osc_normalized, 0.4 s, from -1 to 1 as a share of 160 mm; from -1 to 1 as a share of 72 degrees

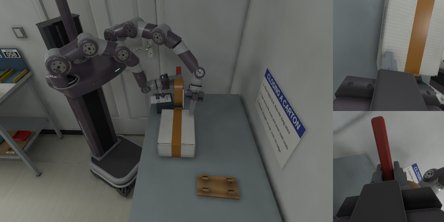R 421 318 196, 68 73 8, 14 -24 96, 26. L 596 153 121, 8 -44 -89, -87 -47 15, 0. Base. Camera 964 -606 868, -44 61 -66, 83 55 -4

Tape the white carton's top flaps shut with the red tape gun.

[-0.022, 0.035, -0.021, 0.000, 0.000, 0.000, 0.65, 0.000, 0.000, 0.000, 0.000, 0.000, 0.000, 1.00, 0.000, 0.000, 0.000]
